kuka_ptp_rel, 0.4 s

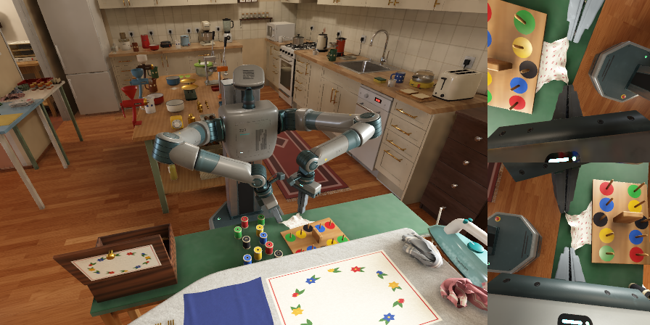R joints 112 28 -116 110 -70 49 -17, 562 -25 821, 2 36 -93, 100 -2 1, 2. L joints 106 29 -105 113 101 -78 17, 534 96 813, -1 0 -100, -89 -45 1, 2. Torso joints 524. Base. Camera 1322 -366 1633, -82 21 -54, 27 96 -3

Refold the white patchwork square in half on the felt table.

R: PTP_REL {A1 0.14, A2 -0.60, A3 0.03, A4 -0.42, A5 0.46, A6 0.98, A7 -0.41}
R: GRIP(0.0)
L: PTP_REL {A1 -0.06, A2 0.37, A3 0.09, A4 0.05, A5 -0.01, A6 -0.16, A7 -1.28}
L: GRIP(0.0)
